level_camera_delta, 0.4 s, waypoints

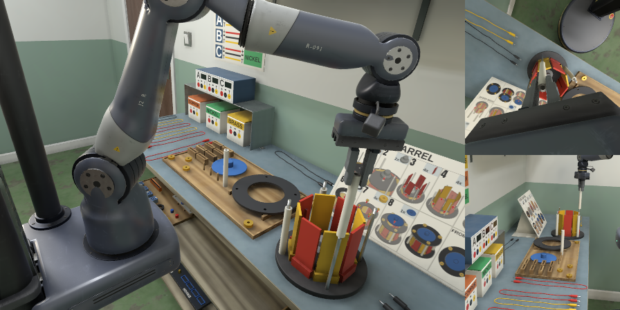R 246 282 481, 0 100 0, -99 0 12, 16. Base. Camera 605, 2 45 89, 100 -4 0

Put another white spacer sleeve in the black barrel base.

R500602499500500500484 B500500500
